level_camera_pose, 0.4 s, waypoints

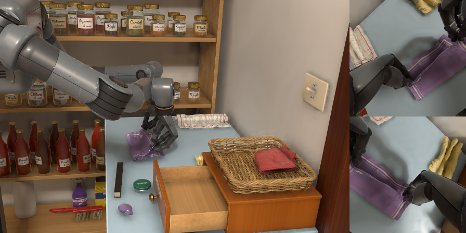R -48 577 1210, -55 83 -6, 80 55 23, 0, tips 15 41 124, 24 51 125, 6 51 126, -13 48 121. L -93 579 1386, -55 82 -15, -82 -56 -7, 0, tips 14 -40 125, 24 -51 125, 6 -52 126, -13 -48 121. Base. Camera 630, 1 36 93, 100 -4 0
R488644553445583494580555523000t500500500i500500500m500500500r500500500 L477645596445582485418444493000t500500500i500500500m500500500r500500500 B500500500

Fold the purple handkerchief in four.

R490647553t503514496i499492497m500494497r499500500 L479647597445582485418444492000t503483495i499509497m500505497r499499500
